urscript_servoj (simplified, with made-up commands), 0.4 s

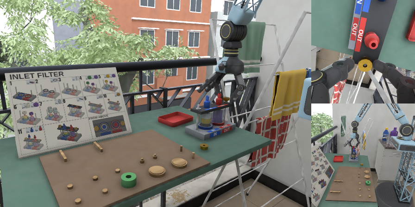R joints 10 36 3 115 -4 30 -22, 643 -79 148, -1 0 -100, 95 31 -1, 35, tips 0 -29 176, 30 125 157, 0 29 178, -30 119 162. Torso joints 586. Base. Camera -64 698 386, 83 -48 -27, -50 -87 2
servoj([0.1787, 0.6249, 0.0532, 2.0051, -0.0672, 0.5188, -0.3905])
rq_move(196)
set_thumb([0.000, -0.029, 0.176])
set_index([0.030, 0.125, 0.157])
set_middle([0.000, 0.029, 0.178])
set_ring([-0.030, 0.119, 0.162])
set_torso([0.586])
set_base([0.000, 0.000, 0.0000])

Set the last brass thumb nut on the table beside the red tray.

servoj([0.1784, 0.6297, 0.0548, 1.9943, -0.0670, 0.5257, -0.3917])
rq_move(198)
set_thumb([0.000, -0.030, 0.176])
set_middle([0.000, 0.027, 0.178])
set_ring([-0.030, 0.124, 0.157])
set_base([0.000, 0.000, 0.0002])
